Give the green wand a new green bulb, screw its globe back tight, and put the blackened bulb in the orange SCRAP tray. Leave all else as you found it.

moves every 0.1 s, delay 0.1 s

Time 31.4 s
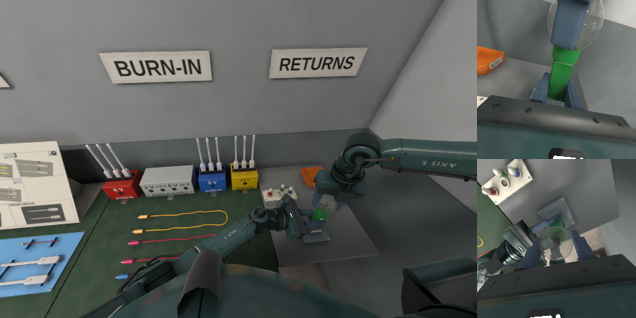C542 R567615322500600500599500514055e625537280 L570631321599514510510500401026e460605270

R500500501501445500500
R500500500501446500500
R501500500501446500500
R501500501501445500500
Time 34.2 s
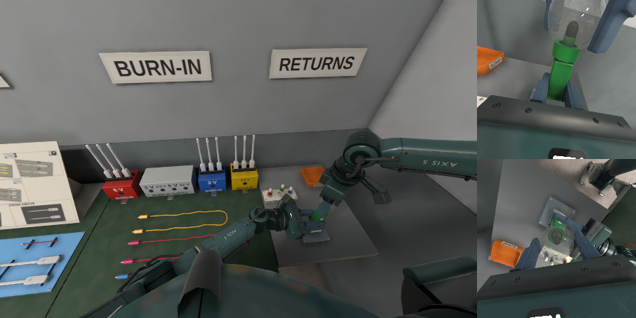C542 R567614322500600500426500433064e625538280 L570631321599514510510500400026e460605270

R500500501500536500500
R500500500500547500500e500498500
R500500499499552501500
R500500500500552501500
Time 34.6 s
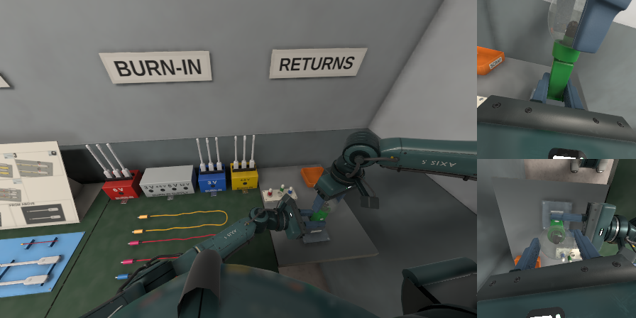C542 R567614322500600500402500483064e625538280 L570631321599514510510500400026e460605270

R500501500500552500500
R500500500499552500500
R500500500499552500500e499498501
R500500500500552500500
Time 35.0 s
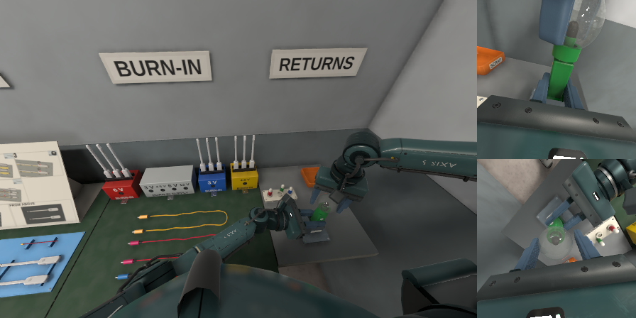C542 R567614322500600500418500558064e625538280 L570631321599514510510500400026e460605270

R499500500500552500500
R500500500500552500500
R500500500500552500500e501499499
R500500500500552500500
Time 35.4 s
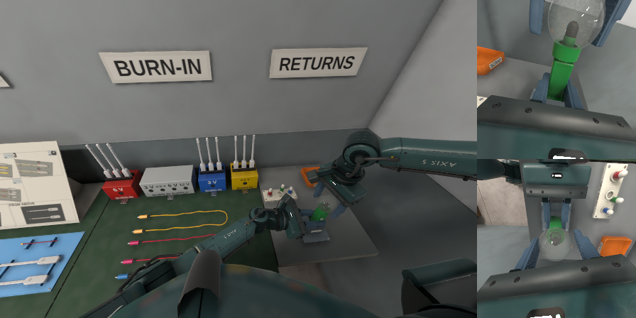C542 R567614322500600500494500600064e626538280 L570631321599514510510500400026e460605270

R500500500500552500500
R500500500499552500500
R500500500500553500500e501499499
R500500500500553500500
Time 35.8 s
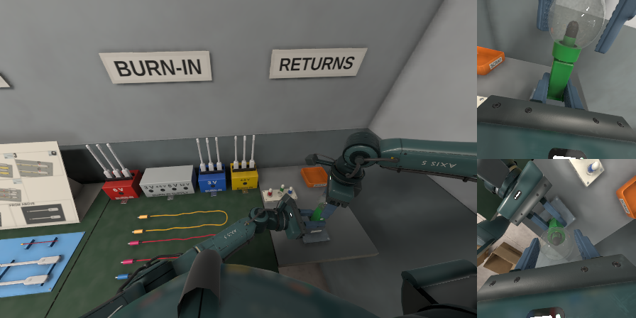C542 R567614322500600500568500574064e625539280 L570631321599514510510500400026e460605270

R500500500500552500500
R500500500500552500500
R500500500500552500500e500498500
R500500500499552500500
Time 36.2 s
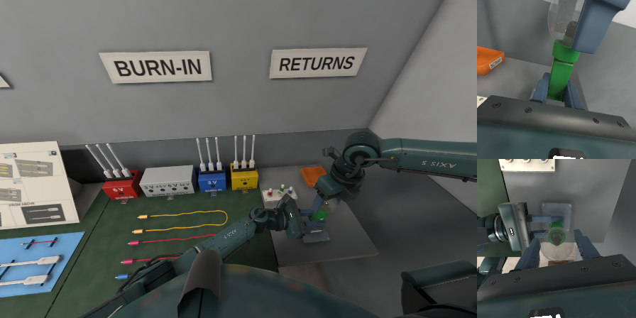C542 R567614322500600500599500513064e626539280 L570631321599514510510500400026e460605270

R500500500499552500500
R500500500500550500500
R500500500500541500500
R500500500500530500500
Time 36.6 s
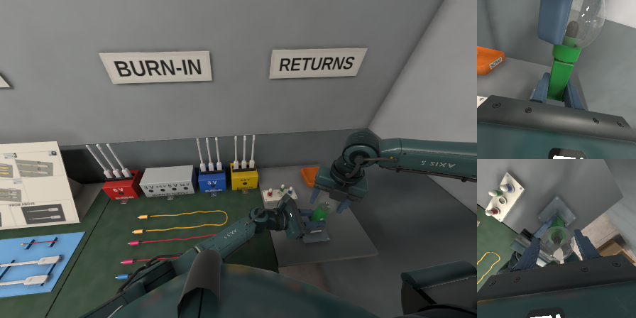C542 R567614322500600500577500436064e626539280 L570632321599514510510500400026e460605270

R500500500500516500500
hold
hold
R500500500500500500488
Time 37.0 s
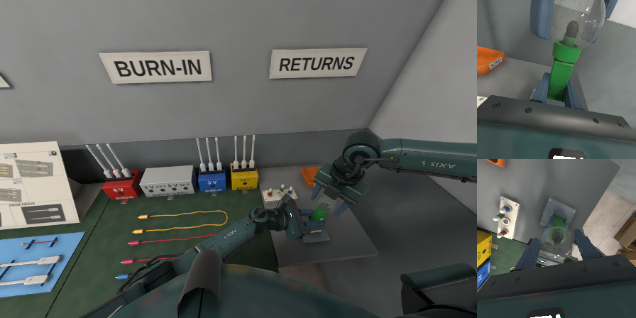C542 R567614322500600500567500426064e626540280 L570632321599514510510500400026e460605270

hold
hold
hold
R500500501500498500500
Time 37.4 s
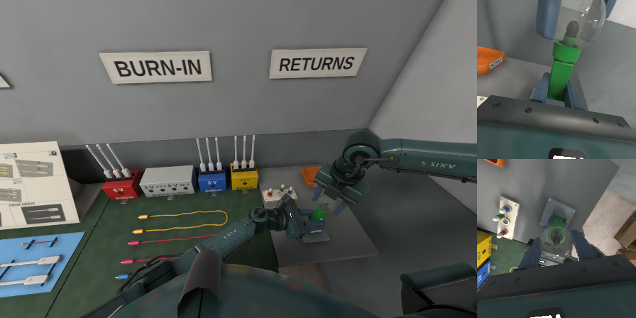C542 R567614322500600500567500426055e626540280 L570632321599514510510500400026e460605270

R500500500500488500495e500496500
R500500500500477500500
R499500500501464500500
R500500501501453500500
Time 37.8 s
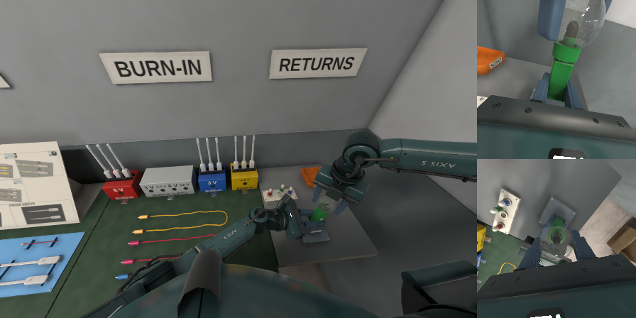C542 R567615322500600500588500452055e626539280 L570632321599514510510500401026e460605269

R500500501500449500500
R500500501500448500500
R500500500501447500500e500497499
R500500500501447500500
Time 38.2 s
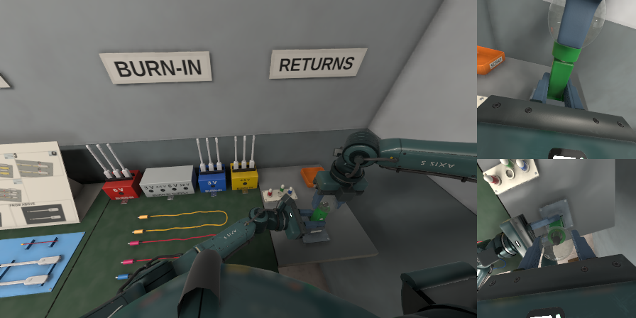C542 R567614322500600500598500519055e626539280 L570632321599514510510499401026e460605270

R500500501500448500500
R500500501500448500500
R500500500501448500500
R500500500501448500500e499497500
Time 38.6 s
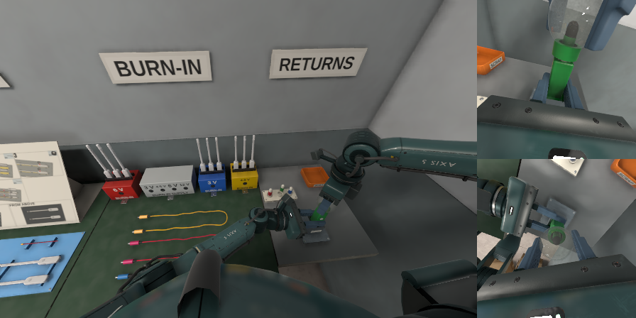C542 R567614322500600499555501584055e626539280 L570631321599514510510500401026e460605270

R500500501501448500500
R500500501501447500500
R500500501501447500500
R500500501501448500500e501498500
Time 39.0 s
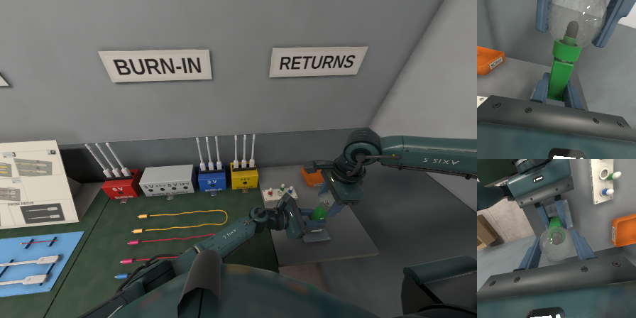C542 R567613322500600499479501598055e625537280 L570631321599514510510500400026e460605270

R500500501501448500500
R500500501501448501500
R500500501501448501500
R499500501501448501500e499498500
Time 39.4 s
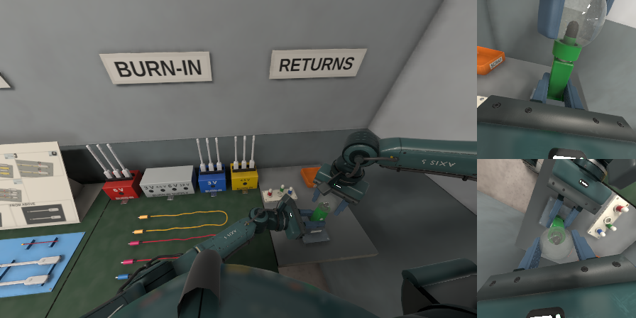C542 R567614322500600499411501545055e626539280 L570632321598514510510500401026e460605270

R499500501501448501500
R499500501501447501500
R499500501501447501500
R499500501500450501500e499498501
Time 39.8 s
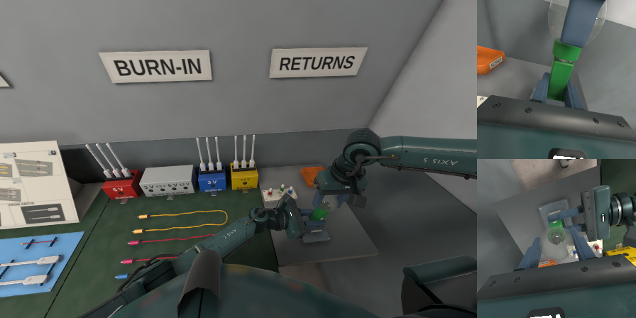C542 R567613322501600500403500476055e625538280 L570631321599514510510499400026e460605270

R500500500500459501500
R500500500500471501500
R499500500500484500500
hold
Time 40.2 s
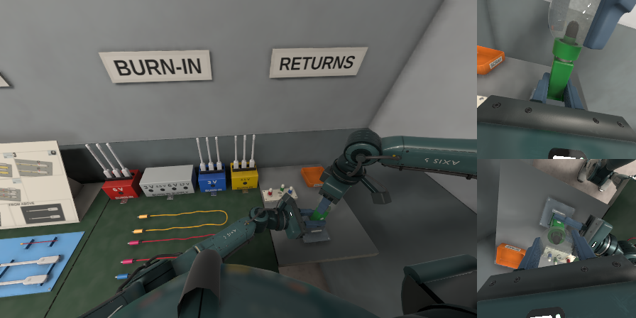C542 R567613322500600500429500429055e625537280 L570631321599514510510499401026e460605270

hold
hold
R500500500500501501510
R500500500500501501509
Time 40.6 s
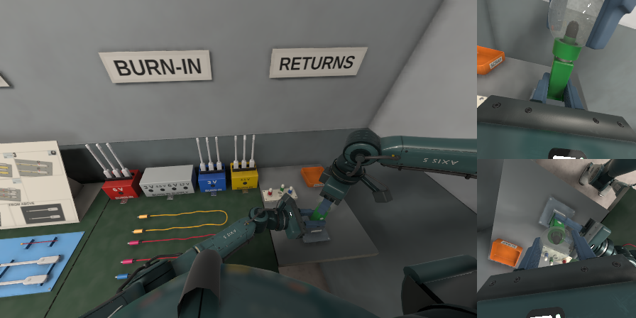C542 R567613322500600500431500428058e625537280 L570631321599514510510499400026e460605270

R500500500500500500500
hold
R500500500500506500500
R500500500500517500500
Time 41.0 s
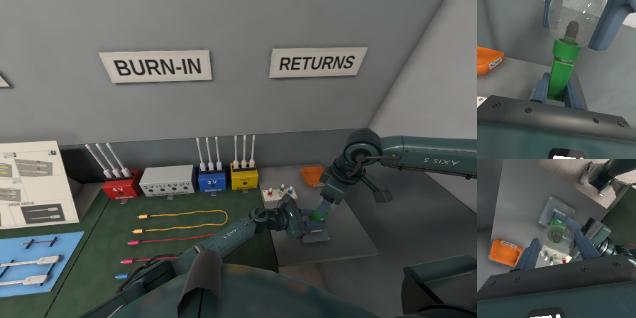C542 R567613322500600500428500430064e625537280 L570631321599514510510500400026e460605270

R500500500500530500500
R500500500499542500500e501498500
R500500500499550500500
R500501500500552500500
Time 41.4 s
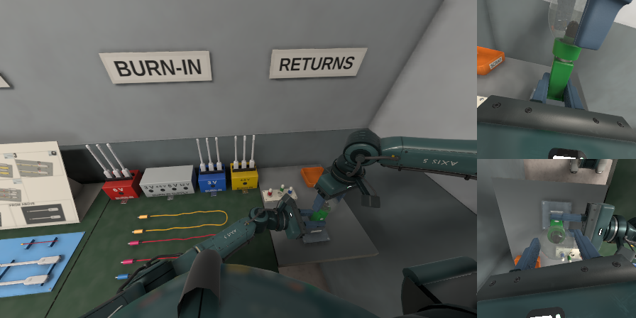C542 R567614322500600500402500482064e625538280 L570632321599514510510500400026e460605270

R500501500500552500500
R500500500500553500500e499499500
R500499500500552500500
R500499500500552500500
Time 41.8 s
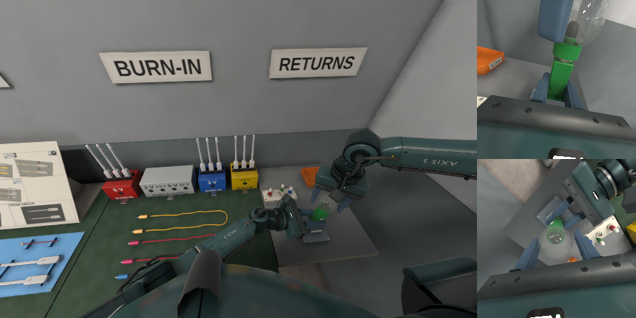C542 R567613322500600500418500558064e625537280 L570631321599514510510500400026e460605270

R500500499499553500500
R500500500500552500500
R500500500500552500500e500498500
R500500500500552500500
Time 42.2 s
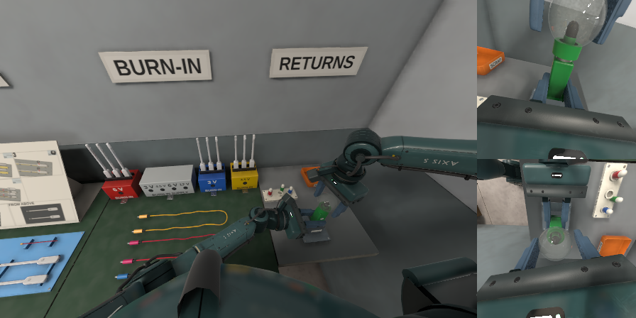C542 R567613322500600500494500600064e626538280 L570631321599514510510500400026e460605270

R500500500500553500500
R500501500500552500500
R500500500500552500500
R500500500500552500500e501498499
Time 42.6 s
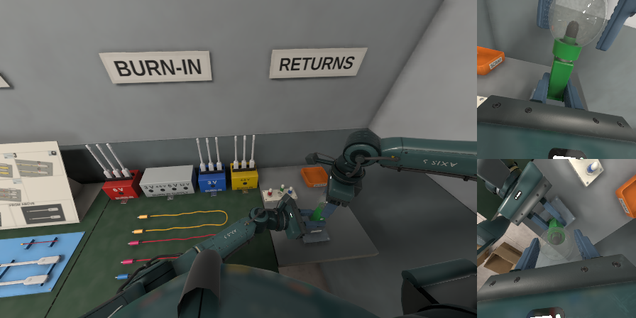C542 R567614322500600500560500580064e626539280 L570631321599514510510500400026e460605270

R500500500500552500500
R500500500500552500500
R500500500500552500500
R500500500500552500500
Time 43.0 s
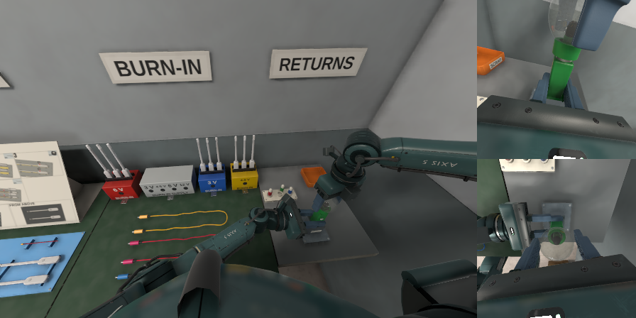C542 R567614322500600500600500504064e626539280 L570631321599514510510500400026e460605270

R500500500500552500500e500498500
R500500500499552500500
R500500500499546500500
R500500500500536500500
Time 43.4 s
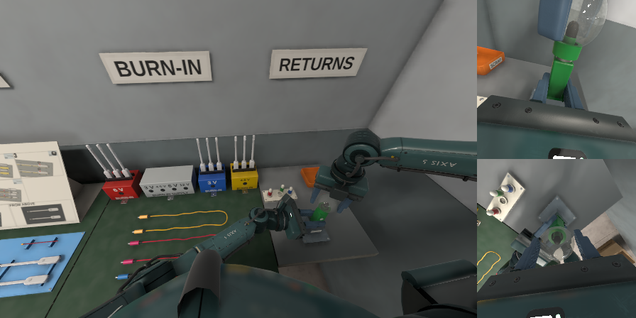C542 R567614322500600500577500436064e626539280 L570632321599514510510500400026e460605270

R500500500500523500500
R500500500500510500500
hold
hold
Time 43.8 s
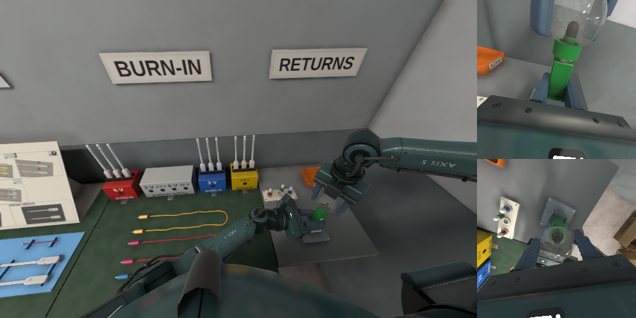C542 R567614322500600500567500426064e626539280 L570632321599514510510500400026e460605270

R500500500500499500488
hold
hold
hold
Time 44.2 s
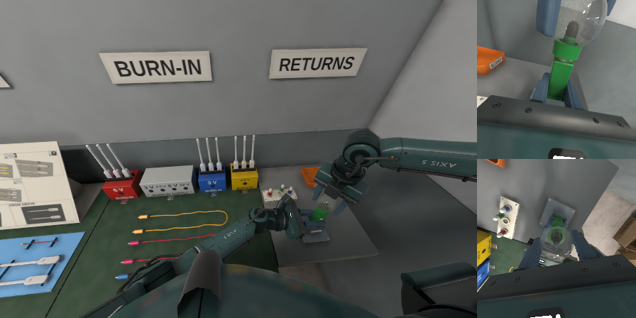C542 R567614322500600500567500426055e626539280 L570632321599514510510500400026e460605270

R499500500500494500500
R499500500500484500496
R500500500501471500500
R500500500501457501500e499497499
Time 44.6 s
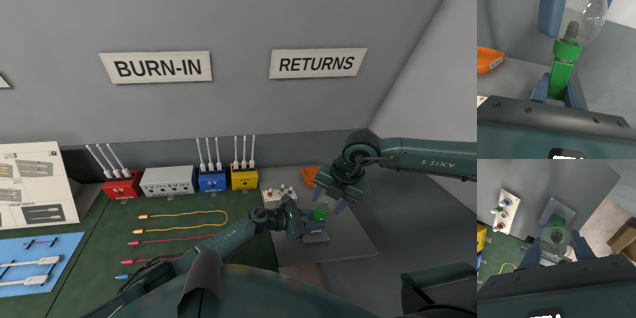C542 R567614322501600500583499445055e626539280 L570632321599514510510500401026e460605269

R500499501500450501500
R499499501500448500500
R499500500501448500500
R500499500501448500500
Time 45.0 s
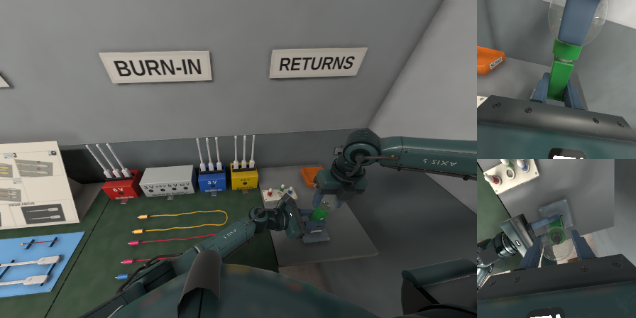C542 R567614322500600500598500519055e626539280 L570631321599514510510500400026e460605270

R500499500500448500500e501497499
R500499501500447500500
R500499501500448500500
R500499500501448500500
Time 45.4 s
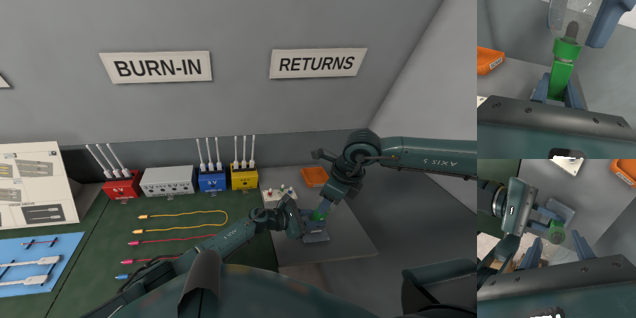C542 R567613322500600499555500583055e626538280 L570631321599514510510500401026e460605270

R500499500501447500500
R500499501501447500500e499497500
R500499501501447500500
R500499501500448500500
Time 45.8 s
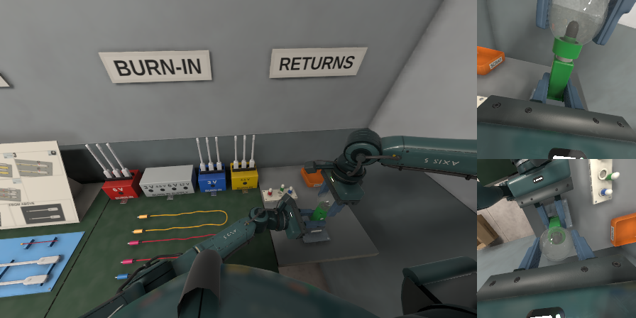C542 R567612322500600500478500598055e626537280 L570631321599514510510500400026e460605270

R500499501500448500500
R500499501501448500500e500498500
R500500501501448501500
R500500500500447500500
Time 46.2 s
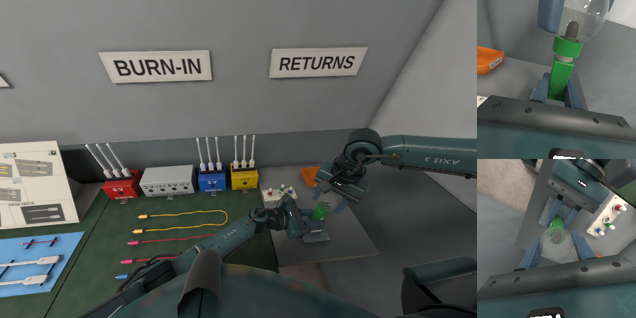C542 R567613322500600500415500553055e626538280 L570631321599514510510500400026e460605270

R500500500500448500500
R500499500501448500500e499498500
R500499500501448500500
R500500500500448500500
